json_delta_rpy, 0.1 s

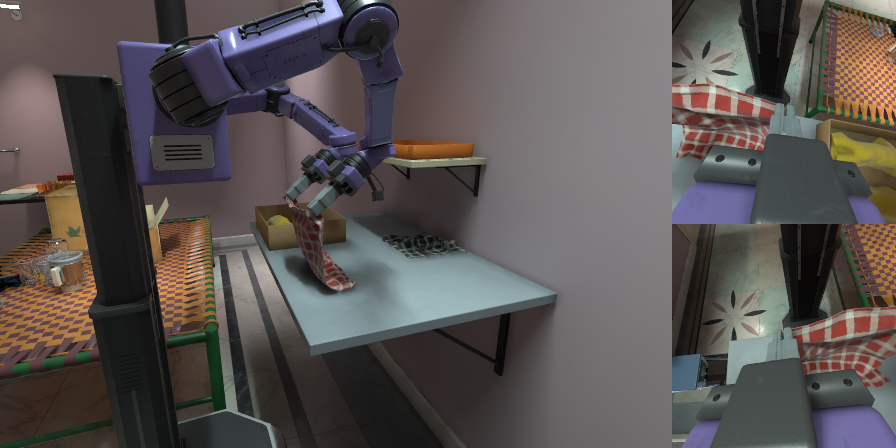R 314 -124 1009, -77 0 -64, -1 100 0, 3. L 314 81 1009, -77 0 -64, 0 100 0, 2. Base. Camera 57 -903 1191, 36 90 -26, 93 -37 -1

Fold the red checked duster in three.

{"right": {"position": {"x": -5.7, "y": -0.2, "z": -7.2}, "grip": 0.01}, "left": {"position": {"x": -6.2, "y": -0.2, "z": -7.4}, "grip": 0.01}}
